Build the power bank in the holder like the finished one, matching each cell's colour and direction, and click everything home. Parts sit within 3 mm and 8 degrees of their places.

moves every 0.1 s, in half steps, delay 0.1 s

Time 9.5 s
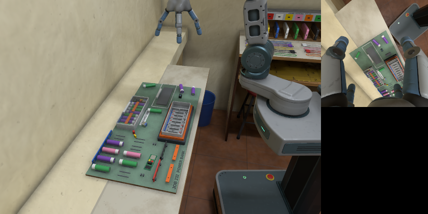C536 R516594517500600500498500400160t500407658i593500658m500593658r407500658e579542485

hold
Rt500508504i496500502m500496502r504500502
Rt500540511i480500508m500480508r520500508
Rt500574508i455500511m500455511r545500511
Rt500597489i444500509m500444509r556500509
Rt500584474i449500503m500449503r551500503
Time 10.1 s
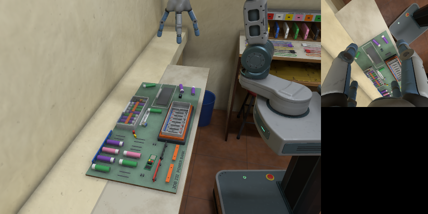C536 R516594517500600500497500400088t500460669i566500667m500566667r434500667e579542485

Rt500549477i468500499m500468499r532500499
Ri489500499m500489499r511500499
Rt500507495i499500499r501500499
Rt500498501i496500493m500491493r504500493
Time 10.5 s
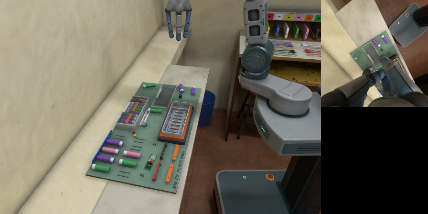C536 R516594517500600500497500400000t500521648i528500668m500533669r472500668e579542485

Rt500491505i492500477m500487476r508500477
Rt500484507i491500462m500486461r509500462
Rt500483508i497500464m500492463r503500464
Rt500486507i502500479m500489471r498500479
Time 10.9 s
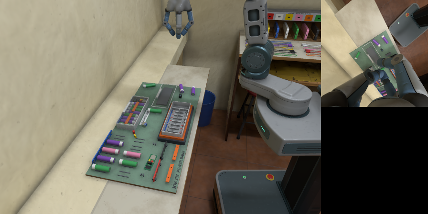C536 R516594517500600500497500400000t500513652i518500643m500528649r482500643e579542485

Rt500496501i502500489m500498485r498500489
Rt500495502i501500495m500501493r499500495
Rt500494502i499500498m500500498
Rt500486501i492500503m500492503
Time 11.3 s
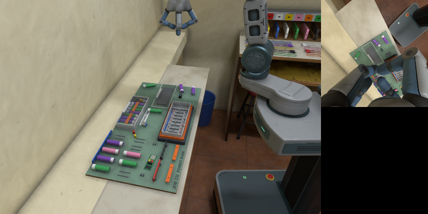C536 R516594517500600500497500400000t500502657i520500626m500521625r480500626e579542485

Rt500486501i506500508m500492503
Rt500487500i515500510m500492503
Ri517500510m500491502
Rt500496500i518500508m500491502
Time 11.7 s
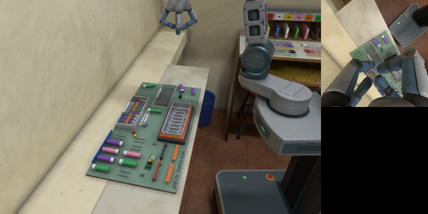C536 R516594517500600500497500400007t500487658i527500634m500513629r480500625e579542485

Ri519500507m500491501
Ri520500506m500491501
Ri520500504m500491500
Ri517500503m500493501
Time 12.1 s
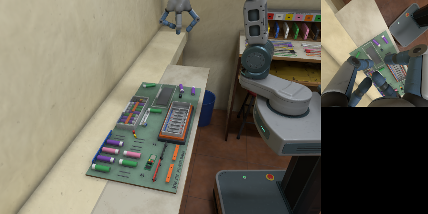C536 R516594517500600500497500400000t500484658i548500643m500502631r480500625e579542485

Ri514500503m500496503
Ri511500503m500500505
Ri509500503m500502506
Ri509500502m500503507
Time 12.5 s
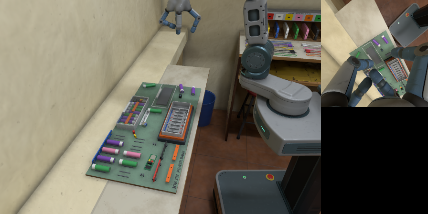C536 R516594517500600500497500400000t500484658i565500647m500498634r480500625e579542485

Ri508500502m500503507 B500500503
Ri508500502m500503507 B500500509
Ri508500502m500504507 B500500519
Ri508500501m500505507 B500500529
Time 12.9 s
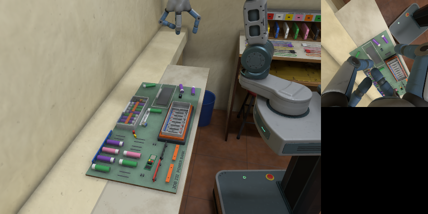C536 R515594515500600500499500400000t500484658i575500649m500502643r480500625e578542483

R499500498i508500501m500506507 B500500537
R499500498i508500500m500506506 B500500544
R499500498i508500500m500506506 B500500551
Ri508500500m500506506 B500500558
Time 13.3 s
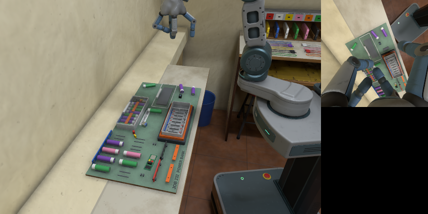C536 R507594500500600500511500401005t500484658i584500650m500508651r480500625e573542475

Ri508500500m500506505 B500500564
R499500498i508500499m500505504 B500500569
Ri508500499 B500500573
Ri508500499 B500500577
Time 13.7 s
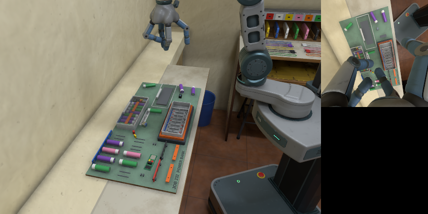C536 R498594472500600500531500405012t500484658i593500650m500515657r480500625e568542461

Ri508500498 B500500579
Ri508500498 B500500580
Ri508500498 B500500579
Ri508500497 B500500578
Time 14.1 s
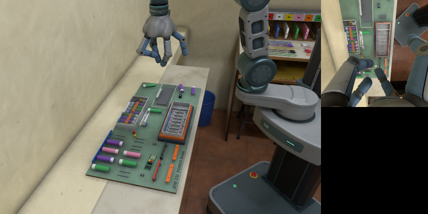C536 R496594438500600500553500415012t500484658i603500648m500516657r480500625e566542444

Ri508500497 B500500576
Ri508500496 B500500573
Ri507500496 B500500568
Ri507500496 B500500563
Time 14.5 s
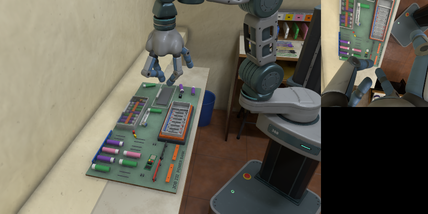C536 R501594406500600500571500430012t500484658i612500645m500516657r480500625e568542429

Ri507500496 B500500557
Ri507500496 B500500550
Ri507500495 B500500542
R499500503i507500495 B500500534
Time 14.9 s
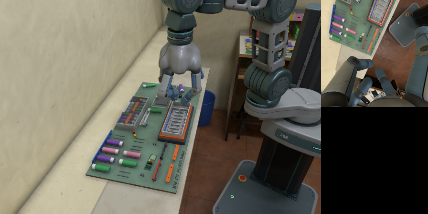C536 R510594384500600500582500443012t500484658i620500640m500516657r480500625e572542419

B500500525
B500500517
R499500503i501500499 B500500508
B506500502
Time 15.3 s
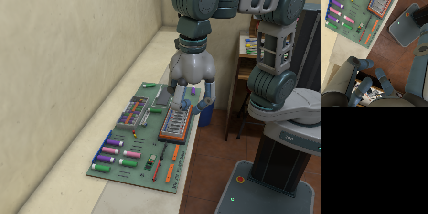C536 R515594376500600500586500449012t500484658i626500636m500516657r480500625e574542415

B519500499
B535500499
B546500499
B550500499
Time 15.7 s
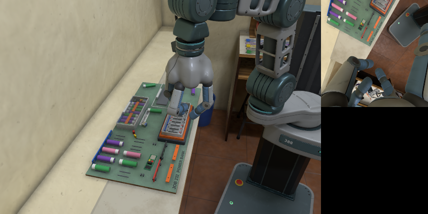C536 R509594367500600500586500449012t500484658i626500636m500516657r480500625e567542403

B548500500
B540500500
B526500500
B510500499
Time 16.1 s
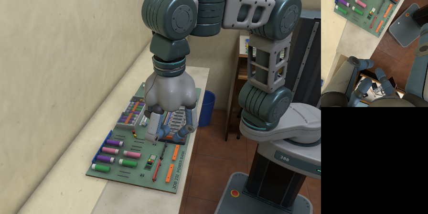C536 R499594349500600500586500449012t500484658i626500636m500516657r480500625e558542388

B501500495
B499500486
R499500498 B500500476
B501500467
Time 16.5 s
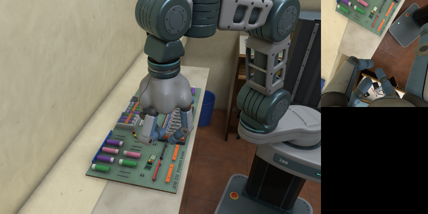C536 R497594352500600500585500447012t500484658i626500636m500516657r480500625e556542391

R499498503 B501500459
B501500452
B501500445
B501500439
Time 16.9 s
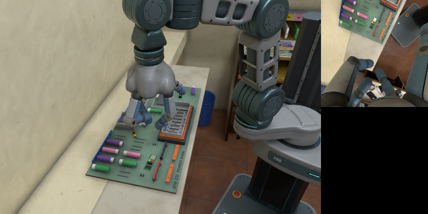C536 R488594369500600500577500436012t500484658i626500636m500516657r480500625e553542400

R501500502 B501500433
B501500429
B501500425
B502500422
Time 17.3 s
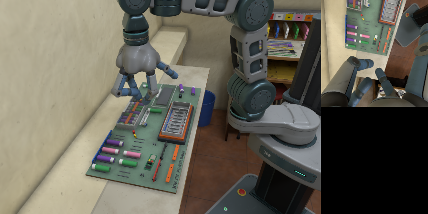C536 R481594397500600500562500421012t500484658i626500636m500516657r480500625e550542414

R500500500 B502500421
B502500421
B501500421
B501500422
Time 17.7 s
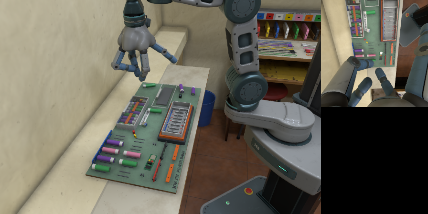C536 R479594431500600500541500409012t500484658i626500636m500516657r480500625e550542431

B501500425
B502500429
B502500434
B501500440
